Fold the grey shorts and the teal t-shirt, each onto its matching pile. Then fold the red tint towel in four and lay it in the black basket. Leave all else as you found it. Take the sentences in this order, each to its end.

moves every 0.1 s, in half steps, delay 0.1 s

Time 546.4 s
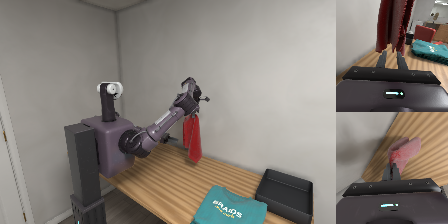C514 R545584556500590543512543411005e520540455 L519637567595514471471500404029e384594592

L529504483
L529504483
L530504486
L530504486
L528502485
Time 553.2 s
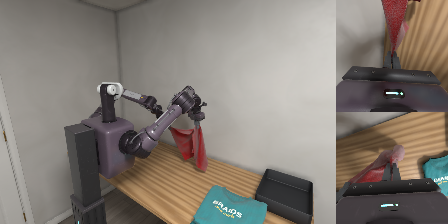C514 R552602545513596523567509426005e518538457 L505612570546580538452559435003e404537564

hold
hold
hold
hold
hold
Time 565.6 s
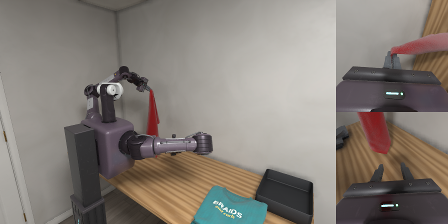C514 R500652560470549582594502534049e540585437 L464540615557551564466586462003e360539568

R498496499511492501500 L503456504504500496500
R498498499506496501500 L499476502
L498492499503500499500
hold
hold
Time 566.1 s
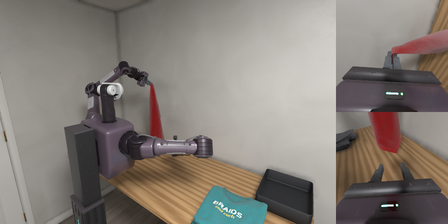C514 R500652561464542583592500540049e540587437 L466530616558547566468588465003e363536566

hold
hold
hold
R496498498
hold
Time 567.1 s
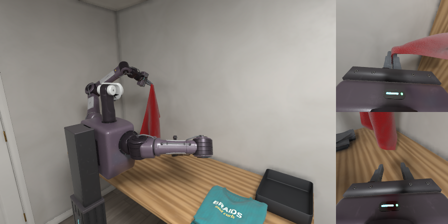C514 R500652561464542583592500540049e540587437 L466531616558547566468588465003e363536566

hold
hold
hold
hold
hold
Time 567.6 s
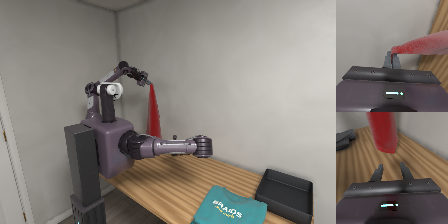C514 R500652561464542583592500540049e540587437 L466531616558547566468588465003e363536566

hold
hold
hold
hold
hold
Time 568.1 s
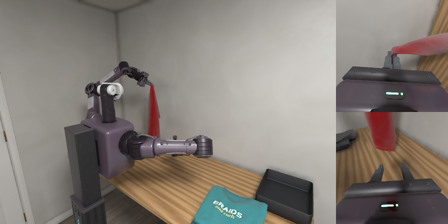C514 R500652561464542583592500540049e540587437 L466531616558547566468588465003e363536566

hold
hold
hold
hold
hold
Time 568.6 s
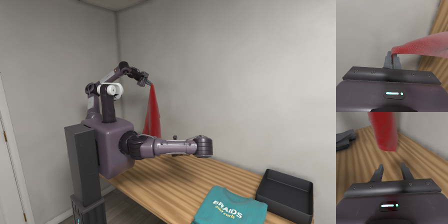C514 R500652561464542583592500540049e540587437 L466531616558547566468588465003e363536566

hold
hold
hold
hold
hold
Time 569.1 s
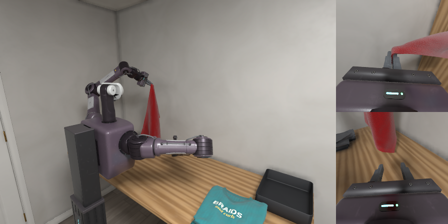C514 R500652561464542583592500540049e540587437 L466531616558547566468588465003e363536566

hold
hold
hold
hold
hold
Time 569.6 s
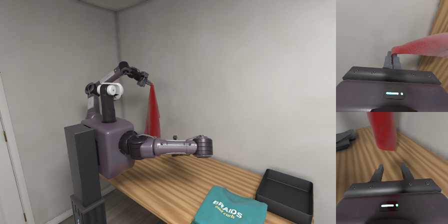C514 R500652561464542583592500540049e540587437 L466531616558547566468588465003e363536566

hold
hold
hold
hold
hold
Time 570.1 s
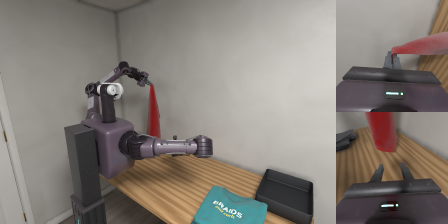C514 R500652561464542583592500540049e540587437 L466531616558547566468588465003e363536566

hold
hold
hold
hold
hold
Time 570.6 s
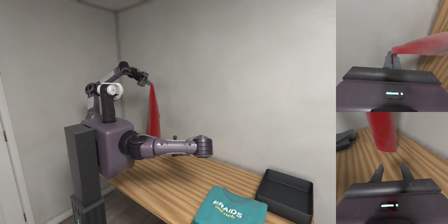C514 R500652561464542583592500540049e540587437 L466531616558547566468588465003e363536566

hold
hold
hold
hold
hold
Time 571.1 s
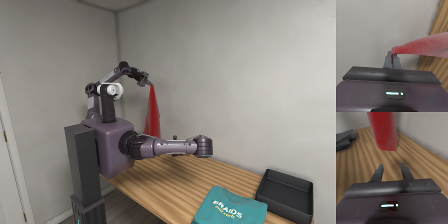C514 R500652561464542583592500540049e540587437 L466531616558547566468588465003e363536566

hold
hold
hold
hold
hold
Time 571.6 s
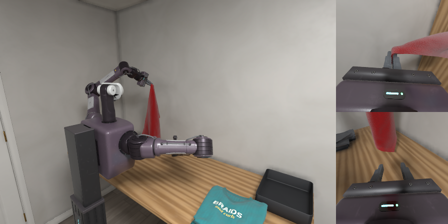C514 R500652561464542583592500540049e540587437 L466531616558547566468588465003e363536566

hold
hold
hold
hold
hold
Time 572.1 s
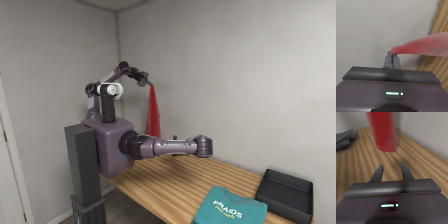C514 R500652561464542583592500540049e540587437 L466531616558547566468588465003e363536566

hold
hold
hold
hold
hold
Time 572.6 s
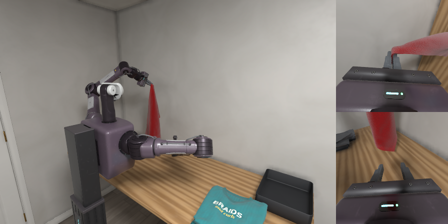C514 R500652561464542583592500540049e540587437 L466531616558547566468588465003e363536566

hold
hold
hold
hold
hold
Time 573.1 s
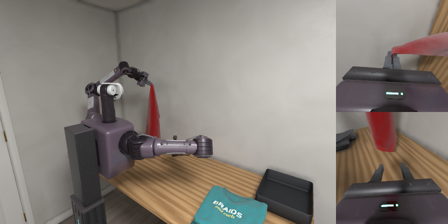C514 R500652561464542583592500540049e540587437 L466531616558547566468588465003e363536566

hold
hold
hold
hold
hold
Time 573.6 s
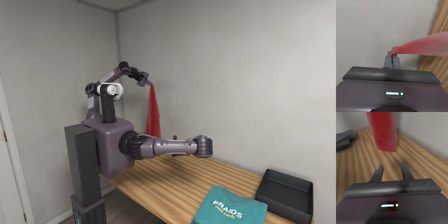C514 R500652561464542583592500540049e540587437 L466531616558547566468588465003e363536566

hold
hold
hold
hold
hold
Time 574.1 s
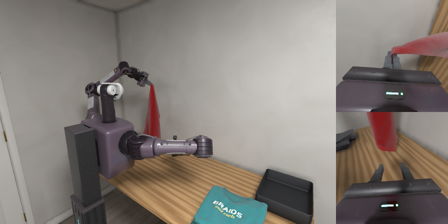C514 R500652561464542583592500540049e540587437 L466531616558547566468588465003e363536566

hold
hold
hold
hold
hold
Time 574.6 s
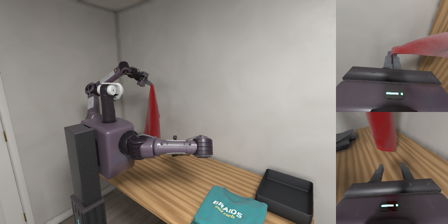C514 R500652561464542583592500540049e540587437 L466531616558547566468588465003e363536566

hold
hold
hold
hold
hold
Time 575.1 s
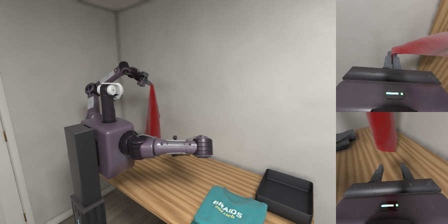C514 R500652561464542583592500540049e540587437 L466531616558547566468588465003e363536566

hold
hold
hold
R502496496500498500500 L497498492501504498500
R503496495500496500500 L497498487501510498500
R504494491500494500500 L498498481500514500500
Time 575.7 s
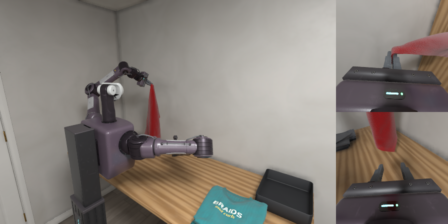C514 R500652561463542583591500540049e540587437 L466531616559547566468588466003e362536567

R508494488502494501500 L500498478500518500500
R510494489502494501500 L502498474500520500500
R510494489501492503497 L502498474500520500500
R508492488501492503500 L501498476498520499500
R508494488502494501500 L501498476498522499500
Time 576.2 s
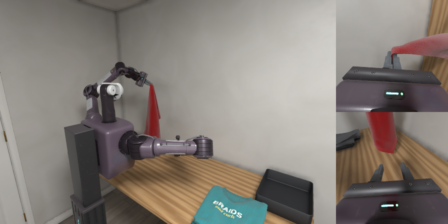C514 R503650558457541580588501547049e539587434 L466531609570547553462588472003e358540568

R510494489502494501500 L500498473501522498500
R510492489502492501500 L500498473501520498500
R508492488502492501500 L500496473500520500500
R509494487502494501500 L500498473500520500500
R511494487500494500500 L500498473500520500500
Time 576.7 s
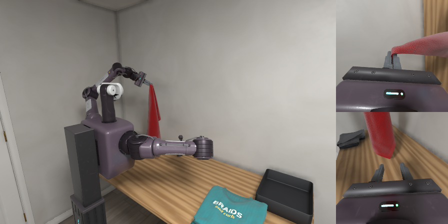C514 R506649555451539578585501552046e539586432 L467530603580547538458588479003e354544571

R508494488500492500500 L502498474500522500500e492504503
R507494490502492501500 L501498476500522500500e494504504
R508494488502494501500 L499498475500520500500
R508494488501494503500 L499498475500520500500
R510494489501492503500 L500496473503520499500
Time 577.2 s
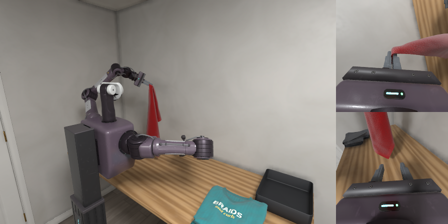C514 R509648553446538575582501558046e539586430 L468530596585547522454588487003e352546572

R510494489502492501500 L502498474502520501500
R508494488502494501500 L502498474500520500500
R508494488502494501500 L502498474500520500500
R508492488502492501500 L499498475500520500500
R508492488500492500500 L499498475500522500500
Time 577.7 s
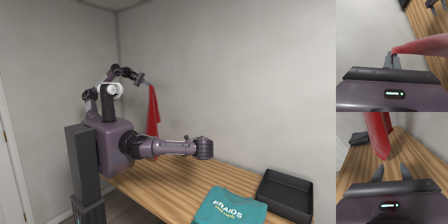C514 R512646550440536572577502563046e539586429 L469530590588547506453588497003e352548573

R510494489500494500500 L499498475500522500500
R510494489502494501500 L501498476500520500500
R508494488502492501500 L502498474501520498500
R508494488502492501500 L502498474501520498500
R508492488502494501500 L499498475500520500500
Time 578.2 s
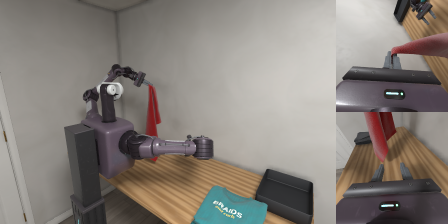C514 R515645547435535568573502569046e539585429 L470530583588547488454588506003e353549574

R508492488502494501500 L499498475500520500500
R510494489502494501500 L500498473500520500500
R508494488501492503500 L500498473502520501500
R509492487501492503500 L501498476500520500500
R511492487502494501500 L501498476500520500500
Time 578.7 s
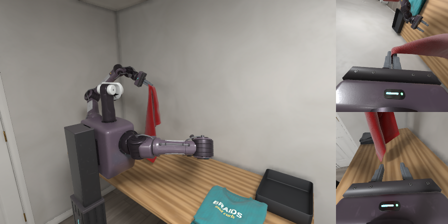C514 R518643544430533564568502573046e539585429 L470530577583547472455588515003e355549575

R511492487500494500500 L501498476501520498500
R510492485500492500500 L499498475501520498500
R509492487502492501500 L499500475500520500500
R511492487502494501500 L499498475500520500500
R509494487502494501500 L500498473500520500500
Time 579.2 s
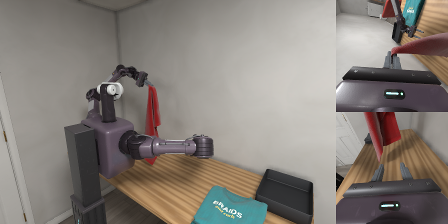C514 R521642541426532559563502578046e539584430 L471530570577547456459588523003e358548576

R508494488502492501500 L500498473500520500500
R507494490502492501500 L501498476501522498500
R506494492502494501500 L501498476501522498500
R504496493500494500500 L499498475500520500500
R502496492500492500500 L499498475500520500500
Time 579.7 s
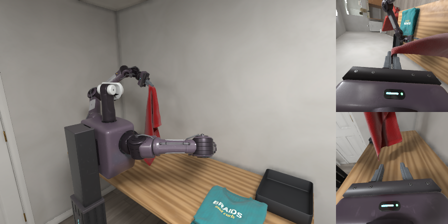C514 R524640539422531555558501582046e539584431 L472530564566547442464588531003e362546575

R503496495502492501500 L499498475500520500500e514494498
R502496496501494503500 L499498475500520500500
R500496496501494503500 L499498475501520498500
R499498497502492501500 L501498476501520498500
R499498497502492501500 L499498475500520500500
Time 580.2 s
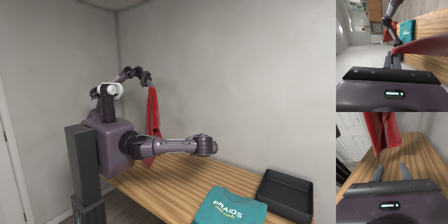C514 R525640538418529549552501585046e539584434 L473530557554547430471588537003e366544575

R499498497502494501500 L499498475500520500500e522500504
R499498497502494501500 L499500475500520500500
R499496497500492500500 L497500474499520497500
R499496497500494500500 L499498475499520497500
R499498497502494501500 L499498475500520500500
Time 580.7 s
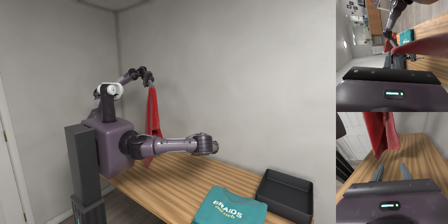C514 R525640537415528544546501589046e540584438 L474530551541547422478588541003e372544577

R498498495502492501500 L499498475500522500500
R500496496502492501500 L501498476500522500500e540512509
R499496497502494501500 L500498478500520500500e540514509
R498498499500496500500 L497500483498514499500e533510505
R498498499500496500500 L496498487499510497500e525508504
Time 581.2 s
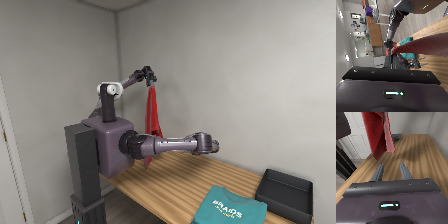C514 R526639537412526539540500591046e540585441 L475530544524547415486588545003e381546578

L496496491501506498500
L496498496
hold
hold
hold
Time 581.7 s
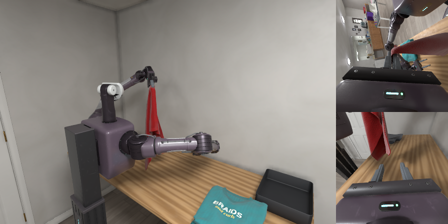C514 R526639537411526538539500592046e540585442 L475529543521547414488588546003e384547579

hold
hold
L496500500
hold
R496498498 L496498500
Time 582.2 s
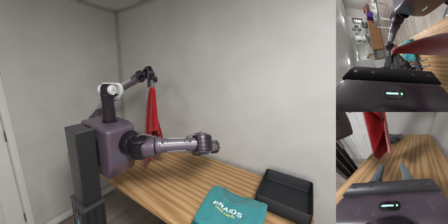C514 R526639537411526538539500592046e540585442 L475529543521547414488588545003e384547579

hold
hold
hold
hold
hold
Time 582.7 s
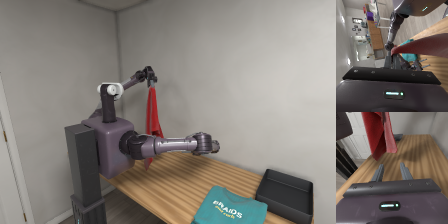C514 R526639537411526538539500592046e540585442 L475529543521547414488588545003e384547579

hold
hold
hold
hold
hold
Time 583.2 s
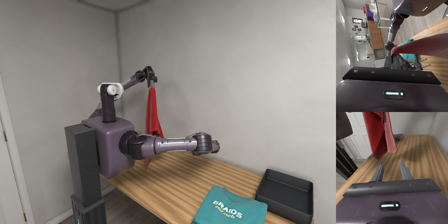C514 R526639537411526538539500592046e540585442 L475529543521547414488588546003e384547579

hold
hold
hold
hold
hold
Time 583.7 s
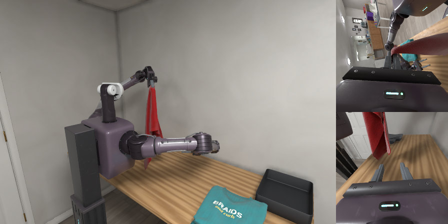C514 R526639537411526538539500592046e540585442 L475529543521547414488588546003e384547579

hold
hold
hold
hold
hold
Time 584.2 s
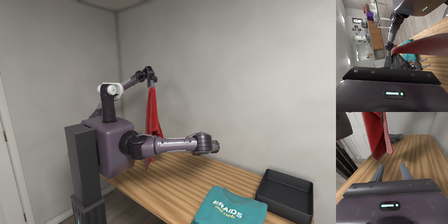C514 R526639537411526538539500592046e540585442 L475529543521547414488588546003e384547579

hold
hold
hold
hold
hold
